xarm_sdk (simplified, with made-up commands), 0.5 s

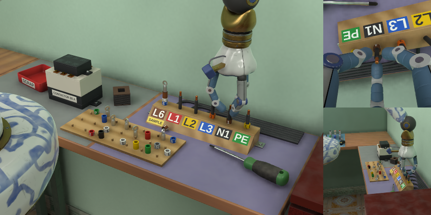R 593 -153 790, 0 0 -100, 58 82 0, 17, tips 0 -17 146, 14 8 146, -14 8 146. Base. Camera -151 -544 1243, 69 54 -48, 62 -78 1
arm.set_servo_cartesian([593.2, -152.7, 790.5, -179.9, 0.2, 144.8])
arm.set_gripper_position(102)
arm.move_thumb(0.0, -16.6, 146.3)
arm.move_index(14.4, 8.3, 146.3)
arm.move_middle(-14.1, 8.0, 146.4)
base.move(0.0, 0.0, 0.0)

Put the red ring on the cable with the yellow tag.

arm.set_servo_cartesian([553.9, -105.8, 817.7, -179.6, -0.1, 145.3])
arm.set_gripper_position(106)
arm.move_thumb(0.0, -17.1, 146.4)
arm.move_index(14.2, 8.4, 146.4)
arm.move_middle(-15.2, 8.2, 146.6)
base.move(0.2, 0.0, 0.0)
